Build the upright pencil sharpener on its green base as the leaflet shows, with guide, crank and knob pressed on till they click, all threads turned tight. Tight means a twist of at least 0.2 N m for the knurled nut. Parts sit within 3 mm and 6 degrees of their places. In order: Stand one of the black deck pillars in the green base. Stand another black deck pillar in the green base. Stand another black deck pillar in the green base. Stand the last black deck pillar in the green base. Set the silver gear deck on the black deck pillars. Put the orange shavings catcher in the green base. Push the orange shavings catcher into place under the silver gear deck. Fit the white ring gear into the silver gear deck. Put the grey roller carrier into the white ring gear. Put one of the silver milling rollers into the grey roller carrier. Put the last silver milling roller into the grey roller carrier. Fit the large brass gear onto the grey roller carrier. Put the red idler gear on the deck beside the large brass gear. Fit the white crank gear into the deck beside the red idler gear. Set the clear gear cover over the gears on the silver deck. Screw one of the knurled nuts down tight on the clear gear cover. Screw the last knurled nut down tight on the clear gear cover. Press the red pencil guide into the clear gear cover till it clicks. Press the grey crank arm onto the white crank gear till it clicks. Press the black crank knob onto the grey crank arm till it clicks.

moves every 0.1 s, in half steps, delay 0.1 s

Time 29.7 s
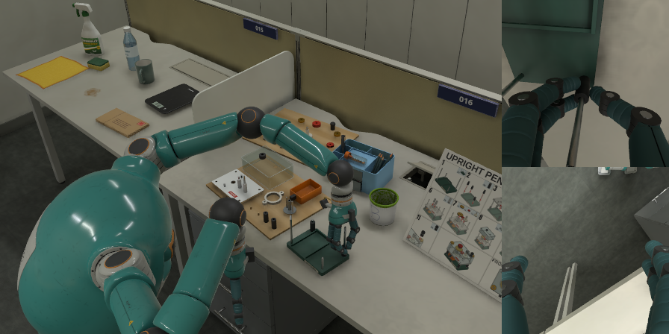C536 R474743460500600500494500600126t500425646i512574647m488574647e445704394 L546786537505598480580508559010t500513646i512486647m488487646e485712592

Lt500507500i500493500m500492500
Li500496500m500495500
hold
hold
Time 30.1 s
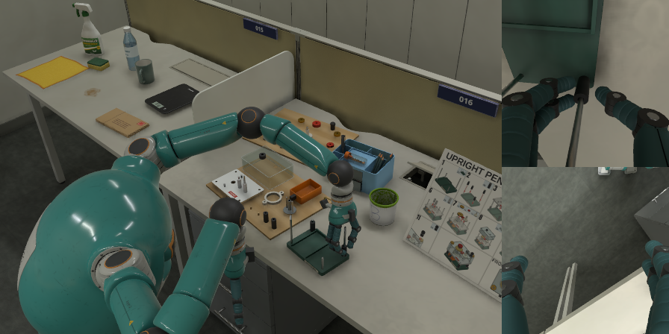C536 R474743460500600500494500600126t500425646i512574647m488574647e445704394 L546786537505598480580508559023t500521646i512481647m488481646e485712592

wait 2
L500496500
L500482500
L500462500
L500440500
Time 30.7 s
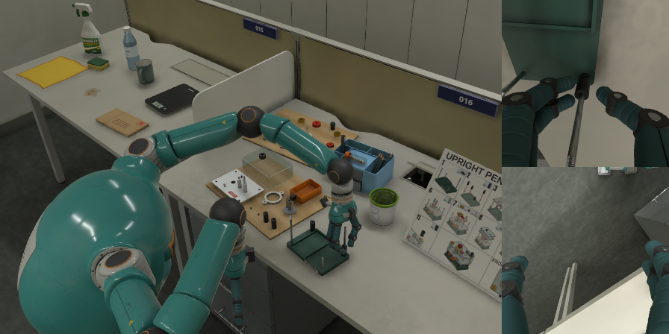C536 R474743460500600500494500600126t500425646i512574647m488574647e445704394 L546784537505598480580508559023t500521646i512481647m488481646e485711592

L500422500
L500414500
L498414502
L483420513502502502500e481454507
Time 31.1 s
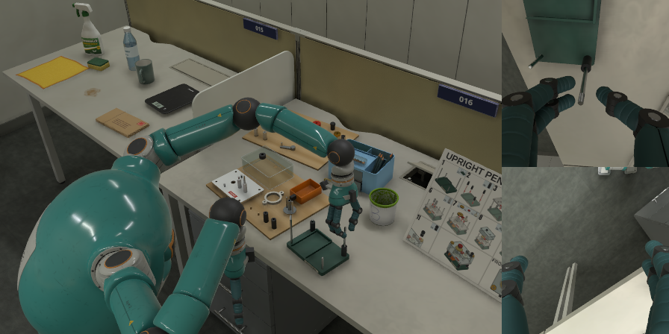C536 R474743461500600500494500600126t500425646i512574647m488574647e445704394 L546769537505598480580508559023t500521646i512481647m488481646e483704592

L464428527504504502500
L442446544506506500500
L425470556508510501500
L417492562508512503500
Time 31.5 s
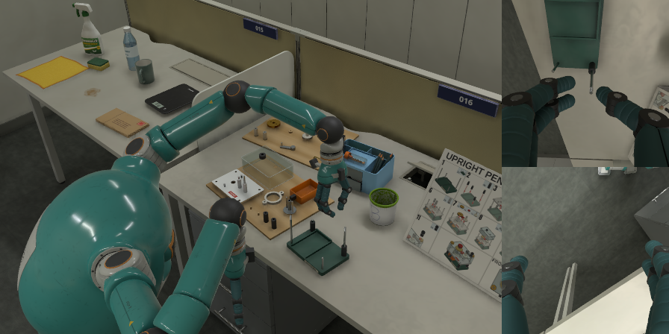C536 R474743460500600500494500600126t500425646i512574647m488574647e445704394 L537753544504599483582506556023t500521646i512481647m488481646e477694598

L417504562510512503500
L417516562510512503500
L419524562510512503500
L421532560510512503500e457496561
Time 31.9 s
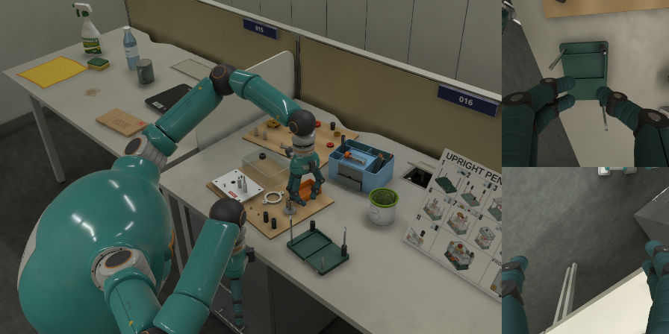C536 R474743460500600500494500600126t500425646i512574647m488574647e445704394 L521754556502599489587504550023t500521646i512481647m488481646e467688615

L421540558508512503500e461510561
L423548554508512503500e465526563
L430556553508510503500
L436562547508510501500
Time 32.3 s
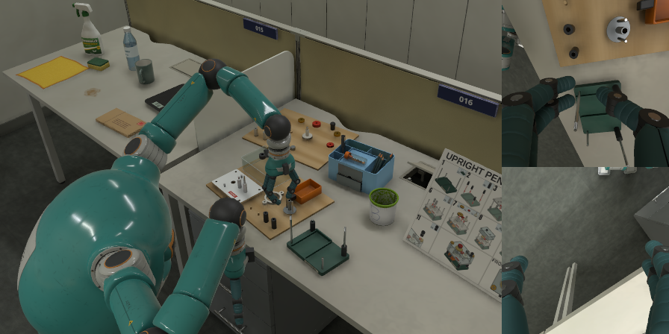C536 R474743460500600500494500600126t500425646i512574647m488574647e445704394 L503763569501600495591501542023t500521646i512481647m488481646e458690630

L445566542506508500500
L459560531
L474546518502502502500
L487526507
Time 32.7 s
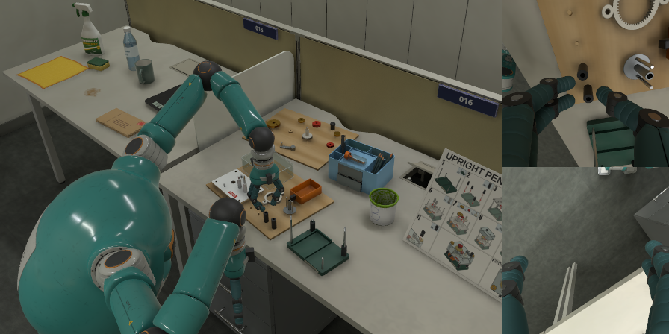C536 R474743461500600500494500600126t500425646i512574647m488574647e445704394 L491778579500600499593500537023t500521646i512481647m488481646e452696638

hold
hold
hold
L504520504
L504538506
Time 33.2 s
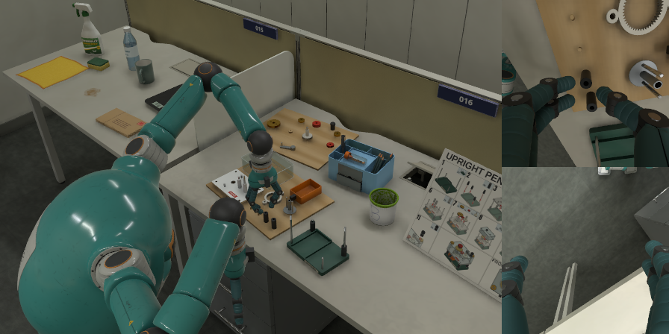C536 R474743460500600500494500600126t500425646i512574647m488574647e445704394 L490780579500600500593500537023t500521646i512481647m488481646e452697639

L502538504
L500528500e508504495
L500516500
hold
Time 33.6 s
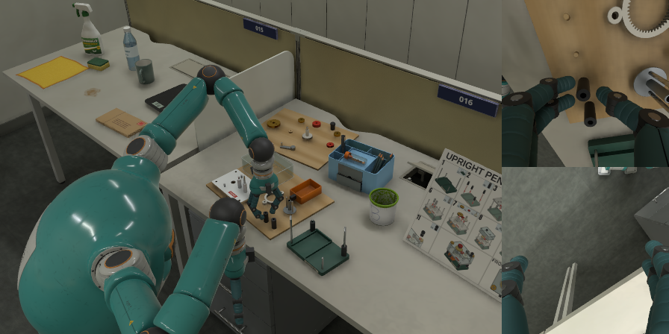C536 R474743461500600500494500600126t500425646i512574647m488574647e445704394 L490787580499600500593501537023t500521646i512481647m488481646e455700638

hold
Lt500495500i500505500m500504500
Lt500494500m500505500
Lt500494500i500506500
Lt500494500i500506500m500505500
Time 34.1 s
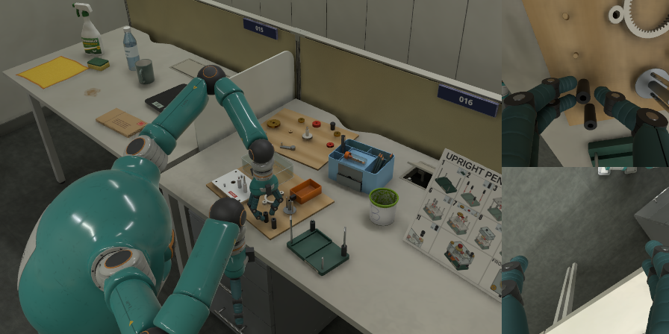C536 R474743460500600500494500600126t500425646i512574647m488574647e445704394 L490788580500600500593500537017t500517646i512484647m488483647e455699638

Lt500494500i500506500m500505500
Lt500494500i500506500m500505500
Lt500499500i500506500m500500499
Lt500496498i500502499m500502499
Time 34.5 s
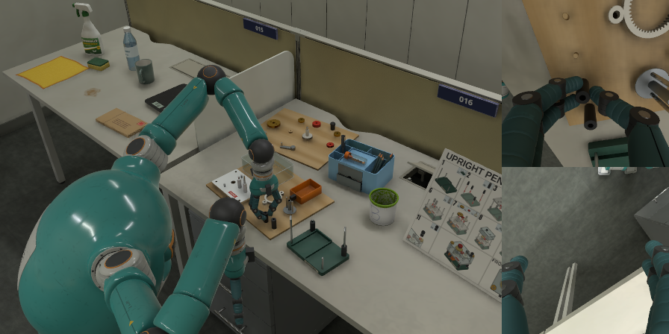C536 R474743460500600500494500600126t500425646i512574647m488574647e445704394 L490788580500600500593500537007t500512647i512489647m488487647e455699638

Lt500493496i500504497m500505498
Lt500493497i500503498m500505499
Li500504498
L500494500t500495498
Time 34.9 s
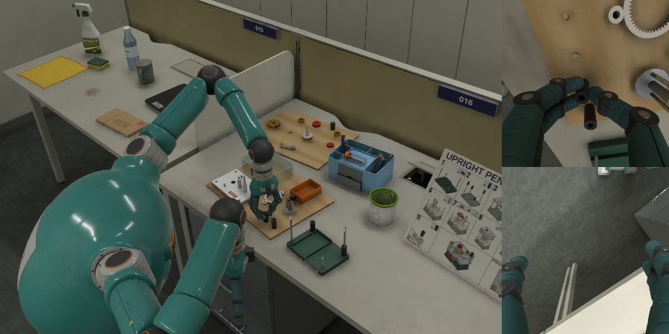C536 R474743460500600500494500600126t500425646i512574647m488574647e445704394 L490788580500600500593500537005t500511646i512490647m488487647e455699638

L500484500
L500472500
L500466500
L500476500
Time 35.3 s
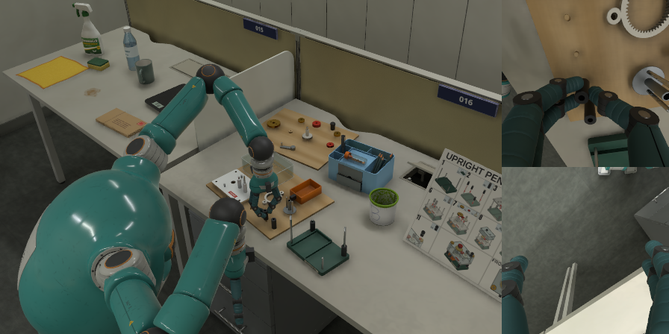C536 R474743460500600500494500600126t500425646i512574647m488574647e445704394 L490785580500600500593500537005t500511646i512490647m488488647e453699639

hold
hold
hold
L491486483
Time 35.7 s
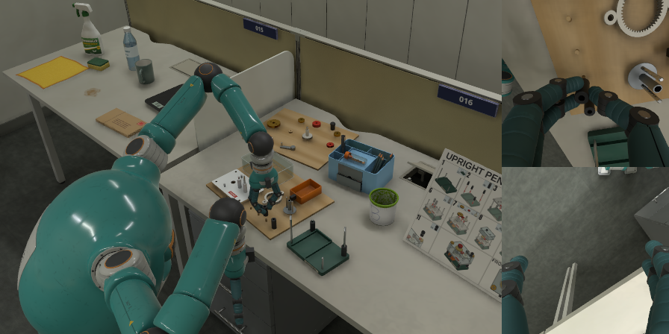C536 R474743460500600500494500600126t500425646i512574647m488574647e445704394 L490781580500600500593500537005t500511646i512490647m488488647e452698639

L481470462500498500500
L479458440498494500500
L484454423498490502500e528462452
L497456413500486502500e537458435
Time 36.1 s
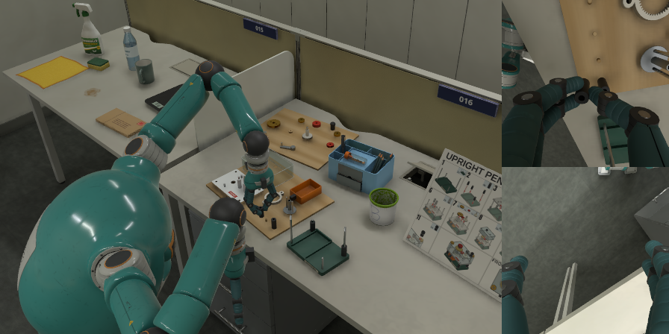C536 R474743461500600500494500600126t500425646i512574647m488574647e445704394 L487774571500600499592501540005t500511646i512490647m488488647e454695636

L509462408498482502500e542466425
L521472407498478502500e544476423
L533478408498478502500e545482417
L545486411496478502500e543494417
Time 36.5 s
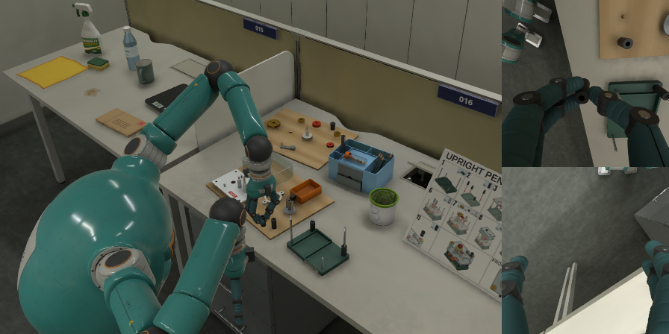C536 R474743461500600500494500600126t500425646i512574647m488574647e445704394 L490767551499600499585502552005t500511646i512490647m488488647e463687620

L555492416496476502500e539500419
L564500423498476502500
L572504429498478500500m500506498
L577510440496478500500t500494498i500505498
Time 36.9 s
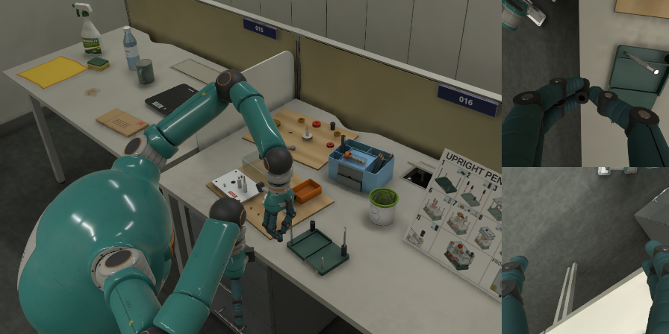C536 R474743460500600500494500600126t500425646i512574647m488574647e445704394 L502766533497600497575504566005t500511646i512490647m488488647e472687602

L584516452496478500500m500506497
L589522469498482500500
L588524483500486498500t500493497
L570520498500492498500
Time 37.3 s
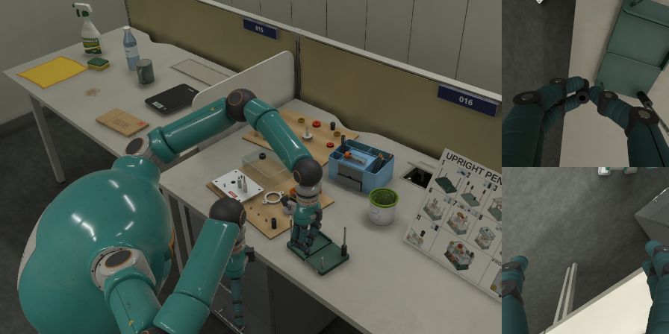C536 R474743460500600500494500600126t500425646i512574647m488574647e445704394 L521769523497600495564506577005t500511646i512490647m488488646e479694587

L552516506
L528510506
L510504503
hold
